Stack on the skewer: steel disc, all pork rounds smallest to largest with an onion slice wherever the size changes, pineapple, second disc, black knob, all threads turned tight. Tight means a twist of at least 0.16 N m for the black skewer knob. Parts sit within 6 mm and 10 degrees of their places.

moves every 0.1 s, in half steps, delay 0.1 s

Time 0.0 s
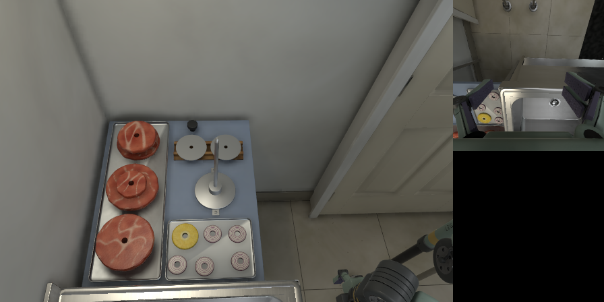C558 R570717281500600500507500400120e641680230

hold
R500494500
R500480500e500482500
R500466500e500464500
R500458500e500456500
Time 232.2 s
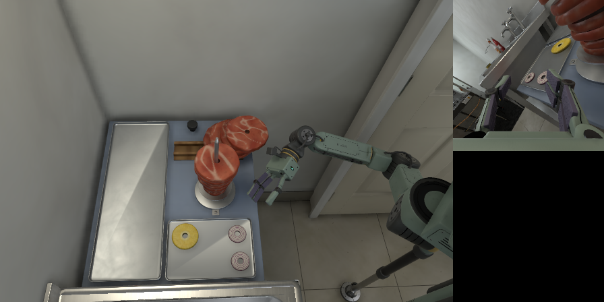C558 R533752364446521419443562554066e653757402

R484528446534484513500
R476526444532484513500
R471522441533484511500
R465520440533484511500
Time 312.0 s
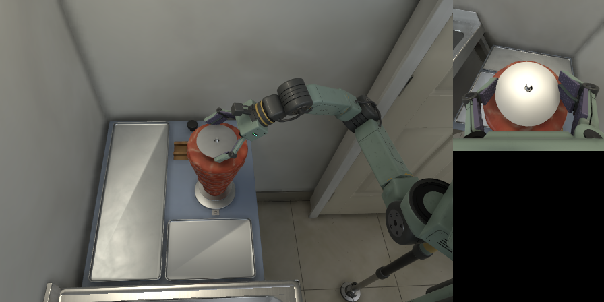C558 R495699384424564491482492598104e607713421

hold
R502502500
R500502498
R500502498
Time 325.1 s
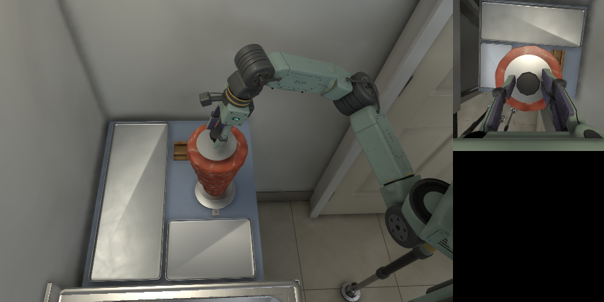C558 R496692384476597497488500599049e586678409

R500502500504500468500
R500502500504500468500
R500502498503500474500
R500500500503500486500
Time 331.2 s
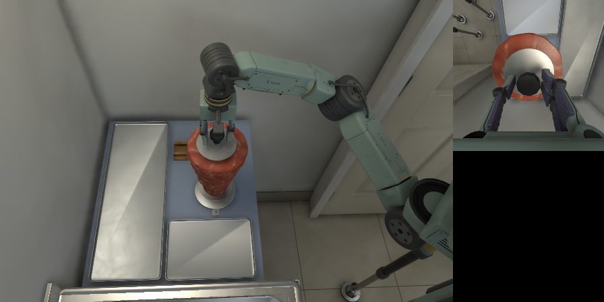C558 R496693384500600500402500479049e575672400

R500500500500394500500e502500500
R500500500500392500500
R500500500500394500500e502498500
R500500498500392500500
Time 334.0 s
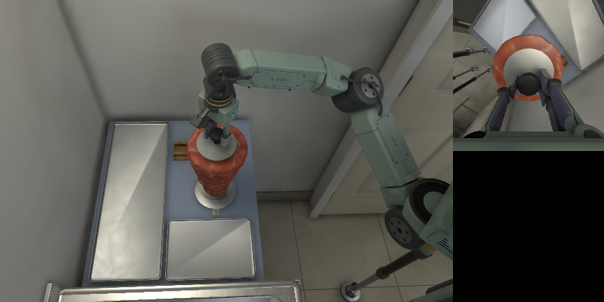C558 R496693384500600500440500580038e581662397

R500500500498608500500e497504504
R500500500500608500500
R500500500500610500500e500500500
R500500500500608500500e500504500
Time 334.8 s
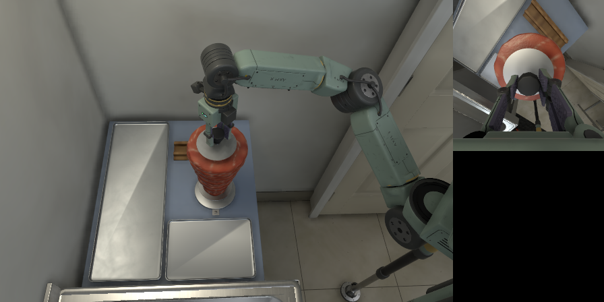C558 R496693384500600500584500554037e581661397

R500500500500610500500
R500500500500610500500e502502500
R500500500500608502500e499506504
R500500500500606500500
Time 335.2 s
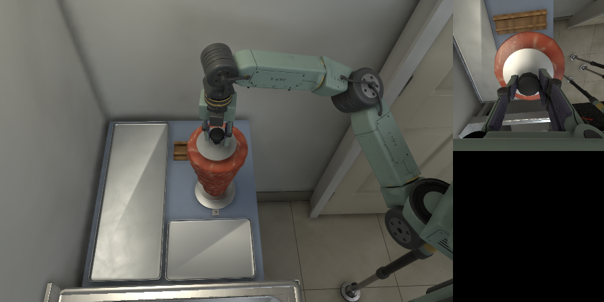C558 R496693384500600500597500474037e581662397

R500500500500610500500
R500500500500608500500
R500500500500592500500e507488495
R500500500500550500500
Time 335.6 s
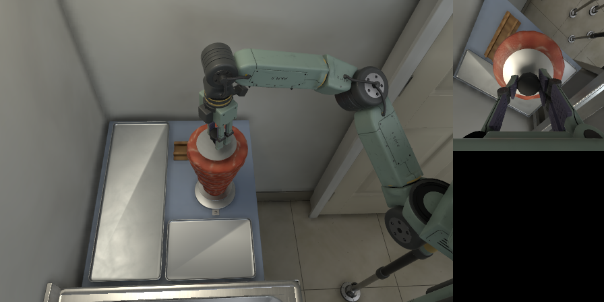C558 R496693384500600500550500413037e582658395

R500500500500514500500
hold
hold
R500500500500500500511
hold
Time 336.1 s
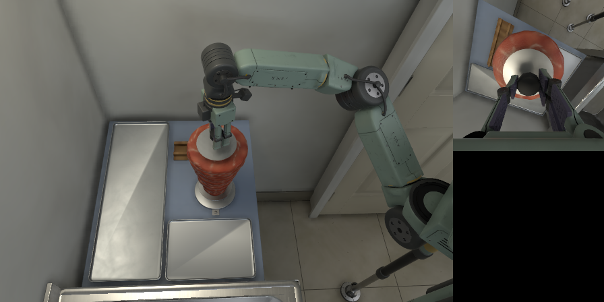C558 R496693384500600500544500410037e582658395

hold
hold
hold
hold
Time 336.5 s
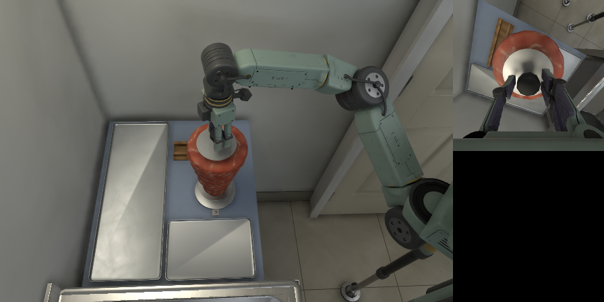C558 R496693384500600500544500410049e582658395

R500500500500482500500
R500500500500440500500
R500500500500406500500
R500500500500394500500
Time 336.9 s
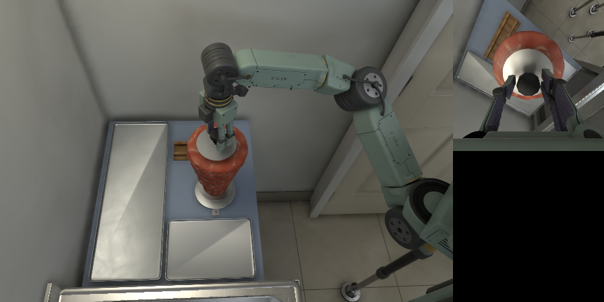C558 R496693384500600500570500428049e582659396

R500502500500392500500
R500500500500390500500
R500500500500394500500
R498500500500394500500
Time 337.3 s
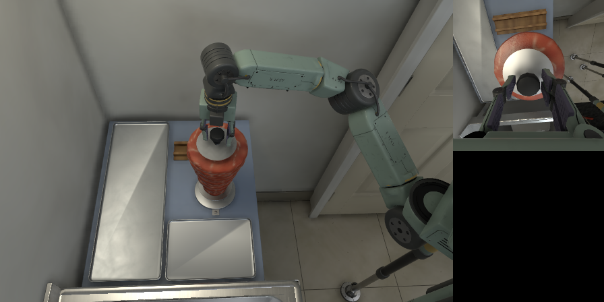C558 R496693384500600500600500502049e580664398

R500500500500390500500
R500500500500388500500
R500502500500392500500
R500500500500394500500
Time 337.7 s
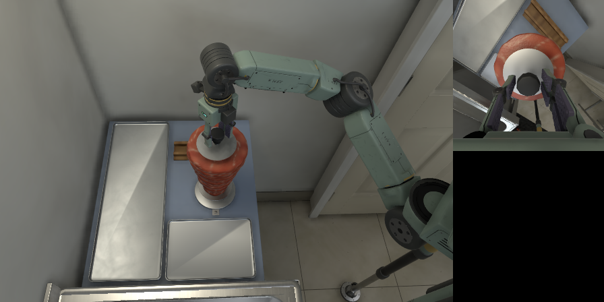C558 R496693384500600500558500581049e577669400

R500500500500390500500e491520504
R500500500500392500500
R500502498500392500500
R500500500500394500500e500504502
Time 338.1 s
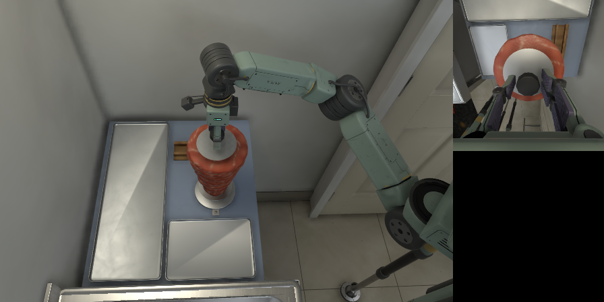C558 R496693384500600500489500599049e576672400

R500500500500392500500
R500500500500392500500e502500500
R500500500500392500500
R500498500500392500500e502496498
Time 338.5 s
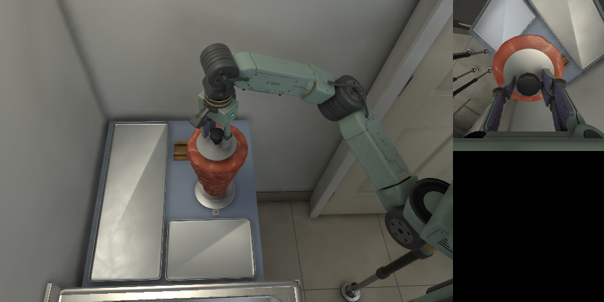C558 R496693384500600500414500551049e575673401

R500500500500392500500
R500500500500392500500e502500500
R500502500500390500500
R500500500500394500500e502498500
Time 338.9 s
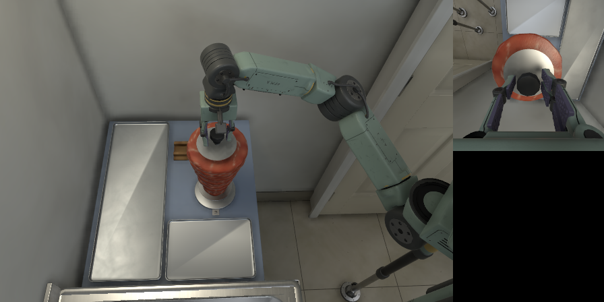C558 R496693384500600500404500471049e575673401

R500500500500392500500
R500500500500392500500e500498498
R500500500500390500500
R500498502500390500500e502494498
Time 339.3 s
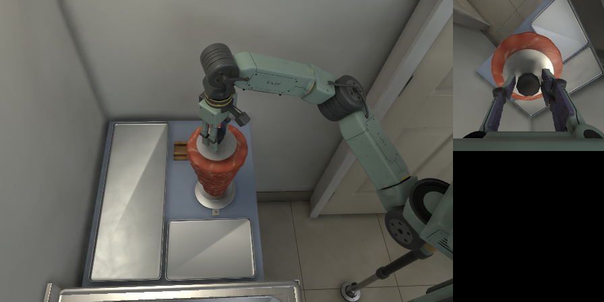C558 R496693384500600500457500410049e575673401

R500500500500410500500
R500500500500452500500
hold
hold
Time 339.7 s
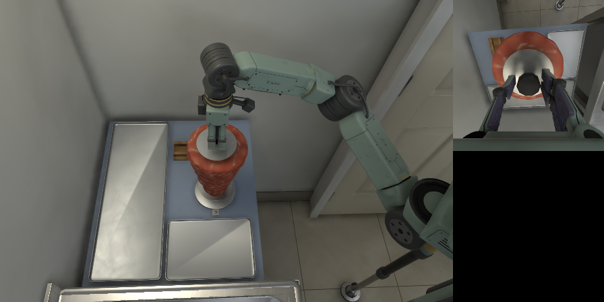C558 R496693384500600500498500400049e575673400

R500500500500500500486
hold
hold
hold
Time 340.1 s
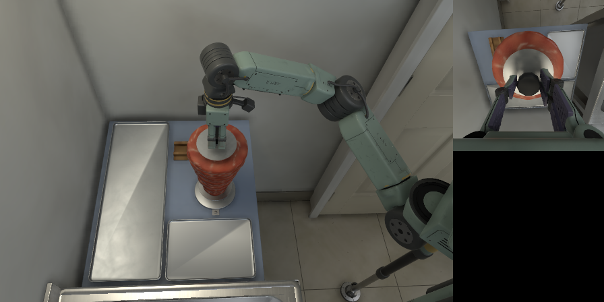C558 R496693384500600500498500400038e575673400

hold
hold
R500500500500518500496
R500500500500560500500
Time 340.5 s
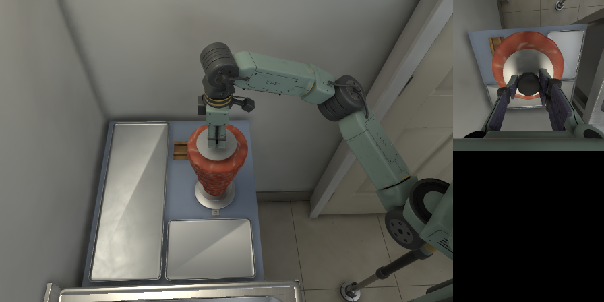C558 R496693384500600500496500400038e575673400

R500500500500594500500
R500500500500608500500
R500500500500610500500
R500500500500608500500
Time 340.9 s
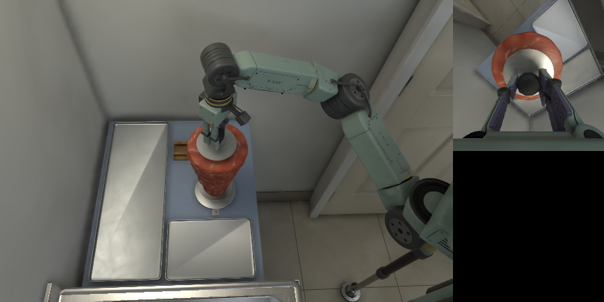C558 R496693384500600500426500433038e577669400

R500500500500610500500
R500500500500608500500
R500500500500608500500
R500500500500610500500
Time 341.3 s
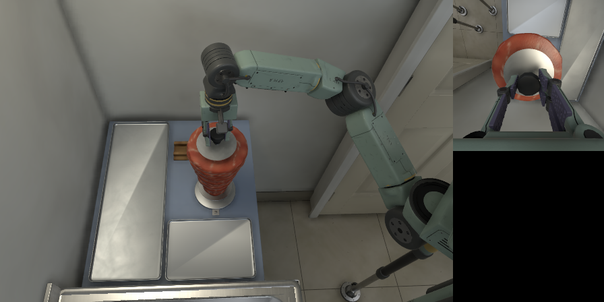C558 R496693384500600500400500499038e579666399

R500500500500610500500e511472488
R500500500500610500500
R500500500500610500500e500496498
R500500500500610498500
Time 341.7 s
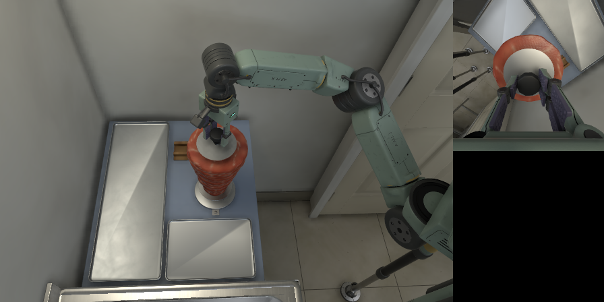C558 R496693384500600500440500580038e581662397

R500500500500608500500e496504501
R500500500500610500500
R500500500498608500500e498500500
R500500500500606500500e498504502
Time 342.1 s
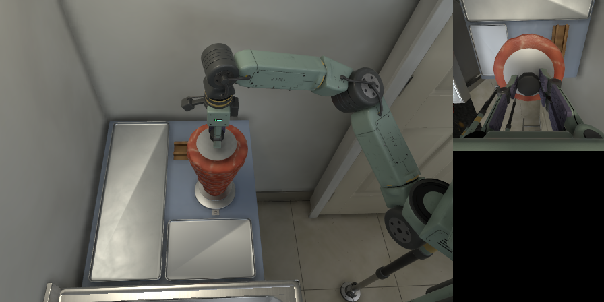C558 R496693384500600500518500598038e581661397

R500502500500610500500
R500502500500608500500e500502502
R500502502500606500500
R500502502498608500500e499506504
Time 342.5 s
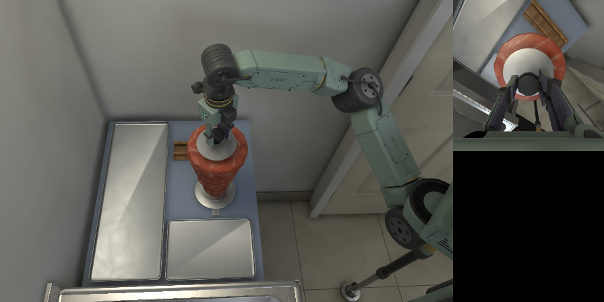C558 R496693384500600500585500553038e581661397

R500502500500608500500
R500502500500608500500e500502502
R500502500500610500500e499506504
R500502500500608500500
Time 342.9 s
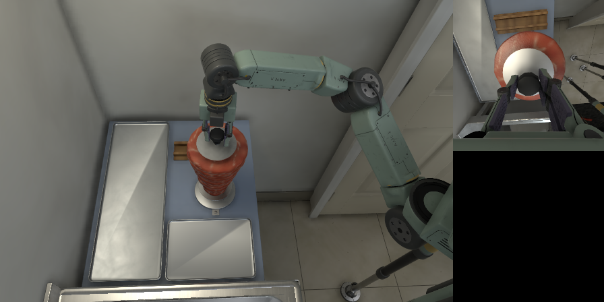C558 R496693384500600500596500473038e581662397

R500502500500606500500
R500502500500610500500
R500502500500592500500e507488493
R500500500500548500500
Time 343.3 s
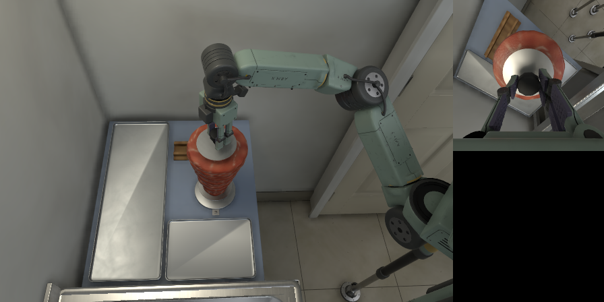C558 R496693384500600500550500414037e582658395

R500500500500514500500
hold
hold
R500500500500500500511
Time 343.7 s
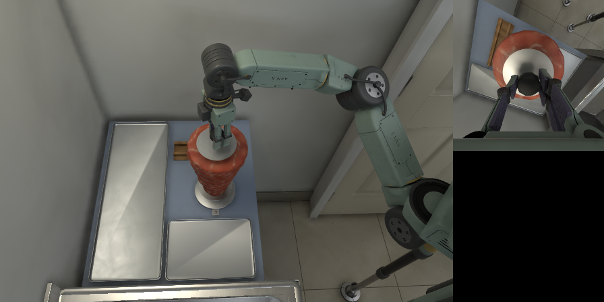C558 R496693384500600500545500411037e582658395

hold
hold
hold
hold
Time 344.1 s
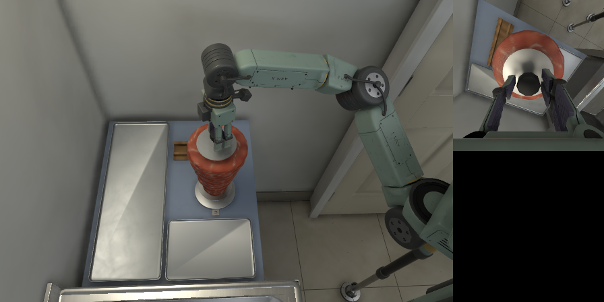C558 R496693384500600500545500410049e582658395

hold
R500500500500482500500
R500500500500440500500
R500502500500406500500
R500502500500394500500
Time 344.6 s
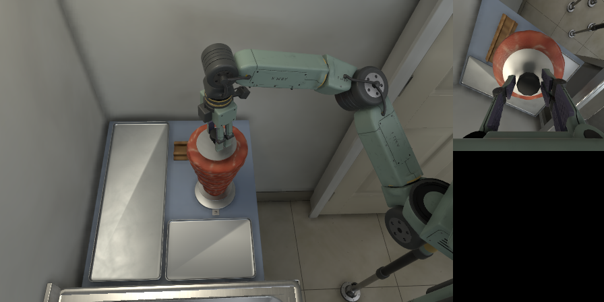C558 R496693384500600500562500422049e582659396

R500500500500392500500
R500500500500392500500
R500500500500394500500
R500500500500394500500
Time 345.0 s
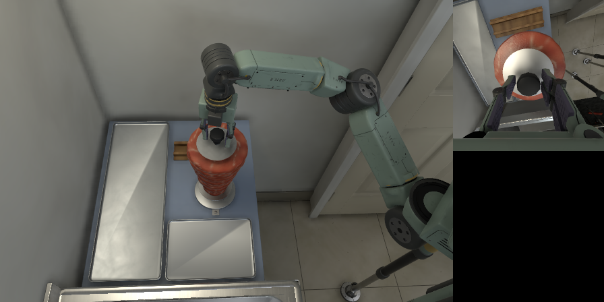C558 R496693384500600500600500503049e579665399

R500500500500392500500
R500500500500390500500
R500500500500392500500
R500500500500392500500
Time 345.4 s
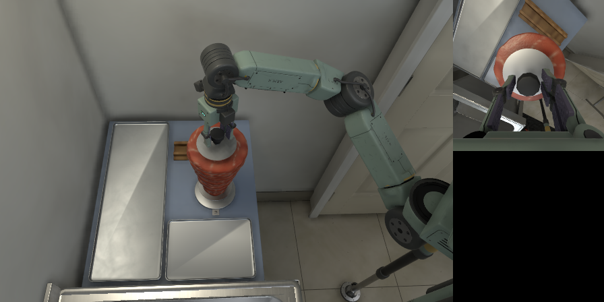C558 R496693384500600500566500575049e577669400

R500502500500390500500
R500500500500390500500
R500500498500392500500
R500500500500390502500
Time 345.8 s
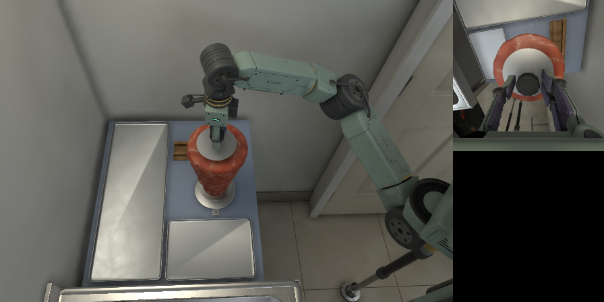C558 R496693384500600500500500600049e576671400

R500500500500392500500e500502500
R500500500500394500500
R500500500500392500500e500500500
R500502500500390500500
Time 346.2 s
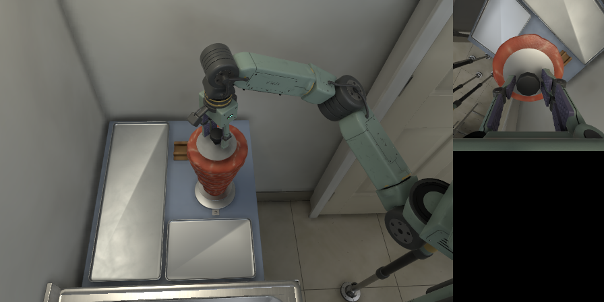C558 R496693384500600500420500560049e575673401

R500500500500390500500e502498500
R500500500500392500500
R500500500500394500500e502496498
R498500500500390500500
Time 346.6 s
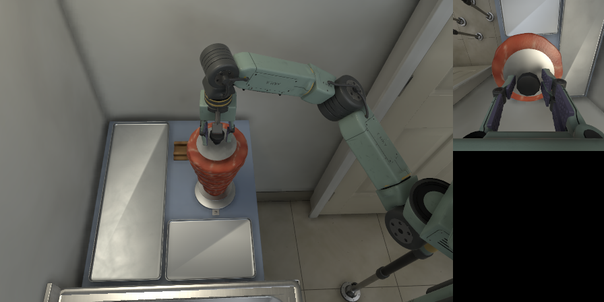C558 R496693384500600500402500480049e575673401

R500498500500392502500e502500500
R500500500500392500500
R500500502502392500500e502498500
R500500500500392500500
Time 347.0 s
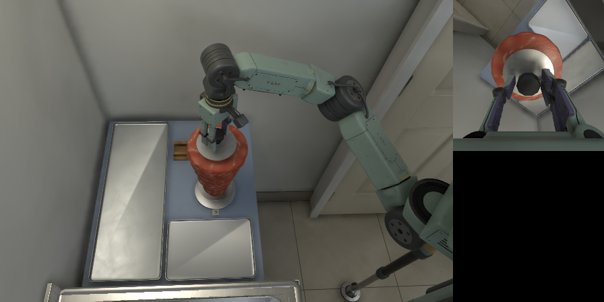C558 R496693384500600500447500415049e575673401

R502500500500408500500e502498500
R500502500500452500500
hold
R500500500500498500500
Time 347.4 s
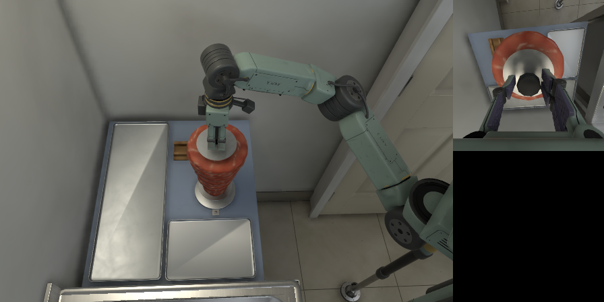C558 R496694384500600500497500400049e575673401

R500500500500500500486
hold
hold
hold
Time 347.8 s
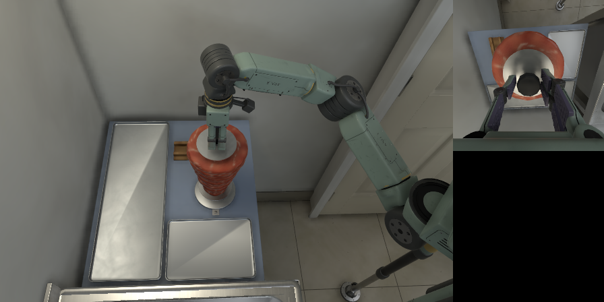C558 R496694384500600500498500400044e575673401

hold
hold
R500500500500518500496
R500500500500560500500
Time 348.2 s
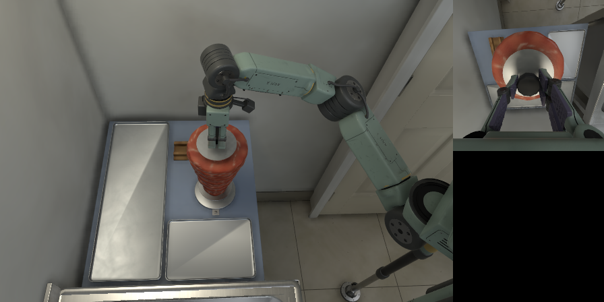C558 R496693384500600500496500400038e576673401

R500500500500594500500
R500500500500606500500
R500500500500610500500
R500500500500606500500
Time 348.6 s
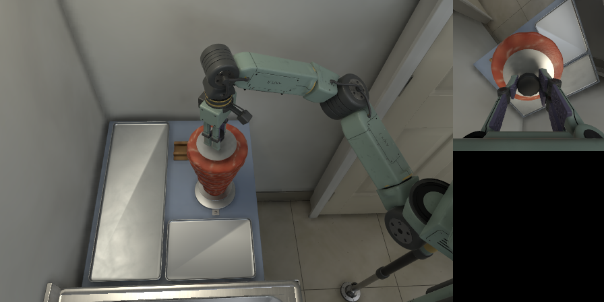C558 R496694384500600500440500420038e577670400

R500500500500608500500
R500500500500610500500
R500500500500610500500
R500500500500610500500
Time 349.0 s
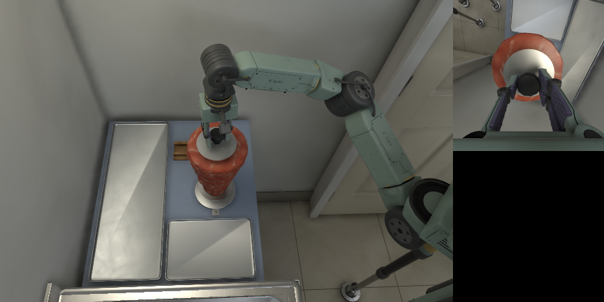C558 R496694384500600500400500499037e579666399

R500500500500610500500
R500500500500610500500
R500500500500610500500e503492496
R500500500500608500500
